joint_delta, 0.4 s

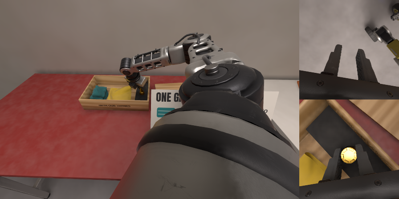R joints 63 76 -85 90 58 -80 117, 387 -552 70, -4 -45 -89, -100 9 0, 25. L joints 85 64 -97 130 81 -83 12, 330 229 138, 0 0 -100, -81 -59 0, 28. Torso joints 469. Base. Head -62 44. Camera 79 -73 526, 34 -63 -69, -88 -47 0

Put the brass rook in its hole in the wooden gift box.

R486490496486495517506490 B500500500
